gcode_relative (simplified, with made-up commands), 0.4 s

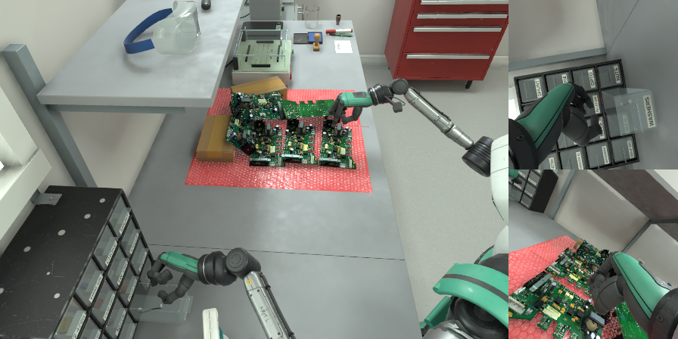R 710 -127 91, 26 42 -87, 58 65 49, 0, tips 21 44 80, 17 48 125, 6 43 74, -10 40 66, -22 39 60. L 562 613 104, 10 86 -51, -99 4 -13, 6, tips 18 -33 107, 18 -64 108, 7 -45 67, -10 -42 59, -22 -40 53. Camera 113 660 829, 57 -43 -70, -63 -77 -4

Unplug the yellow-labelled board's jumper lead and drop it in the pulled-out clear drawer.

T2 G91 G1 X1.1 Y-6.8 Z3.3 A-0.8 B0.6 C-0.5 S12.2
T2 M100 (middle) 0.0 0.6 4.7
T2 M100 (ring) 0.2 0.6 4.9
T2 M100 (little) -0.6 0.0 2.5
